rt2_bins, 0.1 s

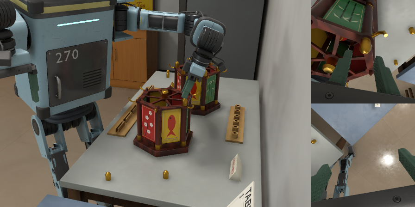R 412 -381 372, 0 0 -100, 0 -100 0, 110. L 451 206 245, -27 -24 -93, 65 -76 0, 36. Base. Camera 1151 -609 690, -66 63 -42, 69 72 0

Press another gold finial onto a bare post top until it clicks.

0 128 128 128 128 128 128 0 125 138 135 129 127 130 172 128 128 128
